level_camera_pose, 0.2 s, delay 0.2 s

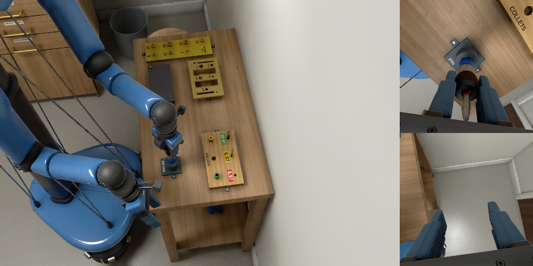R -156 1224 430, 43 88 -18, 10 -24 -96, 60. L -125 1268 670, 0 100 0, 74 0 -67, 31. Base. Camera 1398, -2 87 50, 100 2 0
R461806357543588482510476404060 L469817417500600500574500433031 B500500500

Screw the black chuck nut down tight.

R461806358 L468817417500600500491500400000
